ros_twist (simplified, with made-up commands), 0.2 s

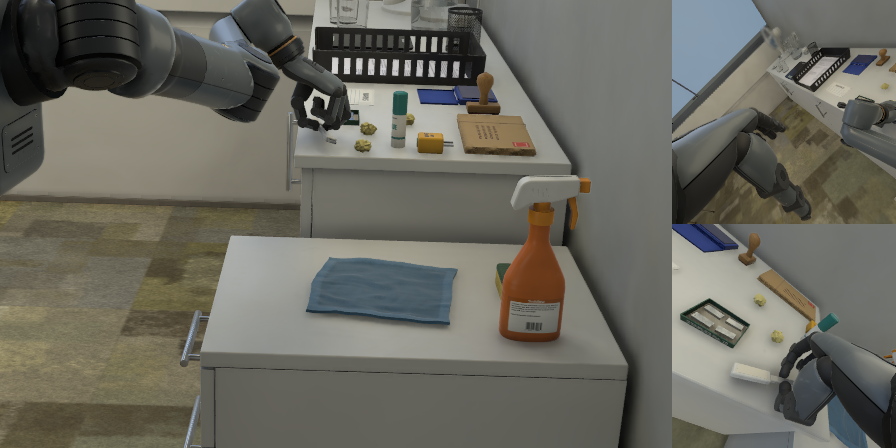R 705 -375 140, -1 0 -100, 4 -100 0, 0, tips 17 35 106, 25 55 108, 6 45 64, -14 43 57. L 600 -90 500, 0 0 -100, -100 0 0, 96, tips 17 13 122, 29 -106 123, 6 -107 125, -18 -107 121. Camera -1107 -694 654, 93 15 -35, 17 -99 3

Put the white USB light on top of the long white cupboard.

right_twist: {linear: {x: -0.002, y: -0.005, z: -0.034}, angular: {x: 0.02, y: 0.02, z: -0.14}}
right_gripper: {position: 0.000}
right_thumb: {thumb_x: 0.000, thumb_y: 0.000, thumb_z: 0.000}
right_index: {index_x: 0.000, index_y: 0.000, index_z: 0.000}
right_middle: {middle_x: 0.000, middle_y: 0.000, middle_z: 0.000}
right_ring: {ring_x: 0.000, ring_y: 0.000, ring_z: 0.000}
left_twist: {linear: {x: 0.000, y: 0.001, z: 0.000}, angular: {x: 0.00, y: 0.00, z: 0.00}}
left_gripper: {position: 0.096}
left_thumb: {thumb_x: 0.000, thumb_y: 0.000, thumb_z: 0.000}
left_index: {index_x: 0.000, index_y: 0.000, index_z: 0.000}
left_middle: {middle_x: 0.000, middle_y: 0.000, middle_z: 0.000}
left_ring: {ring_x: 0.000, ring_y: 0.000, ring_z: 0.000}
